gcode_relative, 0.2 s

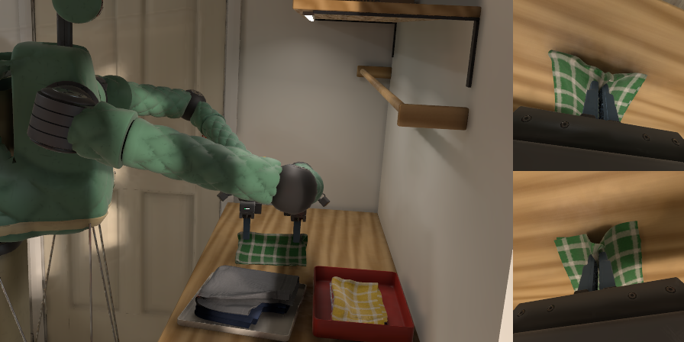R 750 155 865, 1 0 -100, -21 -98 0, 5. L 592 189 866, 0 0 -100, 21 98 0, 4. Base. Camera 251 -1641 1529, 19 95 -23, 98 -18 5

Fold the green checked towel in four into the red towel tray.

T1 G91 G1 X0.1 Y0.1 Z12.1 A0.0 B0.0 C0.0 S6.2
T2 G91 G1 X0.2 Y-0.4 Z11.4 A0.0 B0.0 C0.0 S6.0
